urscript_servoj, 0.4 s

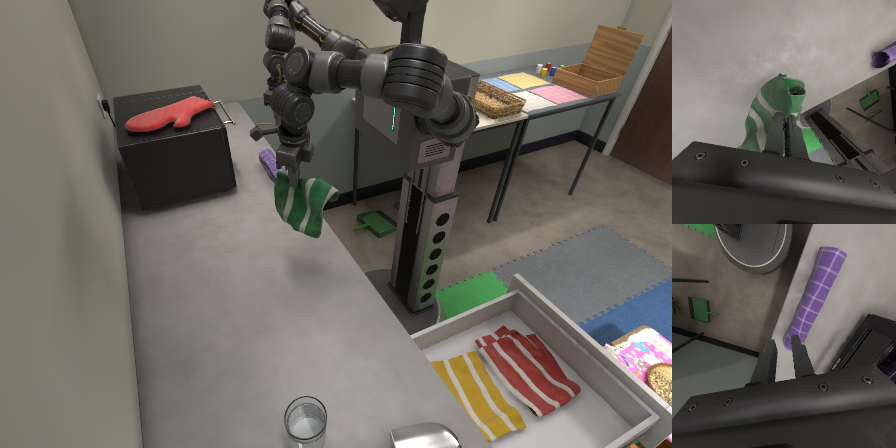R joints 136 52 -127 142 -69 18 51, 357 -330 1113, 0 2 -100, 83 56 1, 21. L joints 130 31 -115 106 -69 34 -54, 501 204 1200, -1 -14 -99, -65 -76 11, 5. Torso joints 807. Camera 772 1011 1739, -34 -70 -63, -90 43 0
servoj([2.3762, 0.9110, -2.2118, 2.4773, -1.2089, 0.3157, 0.8818]) # right
rq_move(207) # right
servoj([2.2625, 0.5372, -2.0074, 1.8573, -1.2005, 0.5912, -0.9411]) # left
rq_move(243) # left
set_torso([0.807])

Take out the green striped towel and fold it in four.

servoj([2.3241, 0.9166, -2.1549, 2.4010, -1.1021, 0.3736, 0.9845]) # right
servoj([2.2627, 0.5375, -2.0077, 1.8569, -1.2004, 0.5919, -0.9436]) # left
rq_move(248) # left
